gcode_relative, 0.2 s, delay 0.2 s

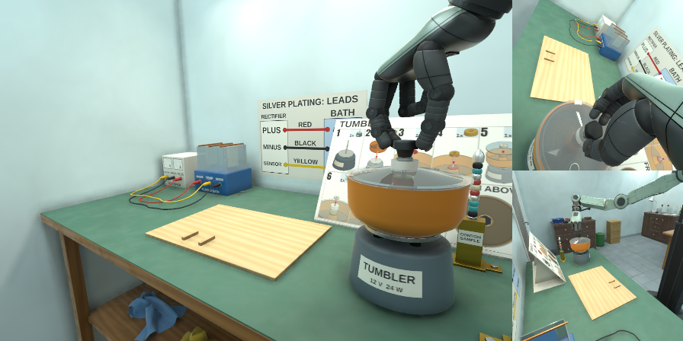R 751 -148 240, 0 0 -100, 22 98 0, 35, tips 20 29 148, 31 83 150, 9 83 150, -13 48 80. Camera 334 -336 272, 59 79 -18, 79 -61 -4

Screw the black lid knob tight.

G91 G1 X0.0 Y0.0 Z0.0 A0.0 B0.0 C0.0 S34.2
M100 (thumb) -0.2 1.6 0.0
M100 (index) 0.0 -2.3 -0.4
M100 (middle) 0.0 -1.5 0.0
